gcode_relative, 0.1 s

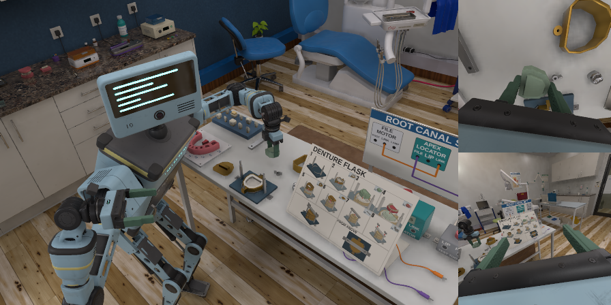R 326 -369 1274, 87 48 -7, 48 -86 13, 110. L 446 359 942, 0 1 -100, 68 -74 -1, 53. Base. Camera 844 -921 1969, -35 72 -61, 93 37 -9

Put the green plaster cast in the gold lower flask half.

T2 G91 G1 X-2.5 Y-9.8 Z0.0 A0.0 B-0.1 C-3.9 S43.8
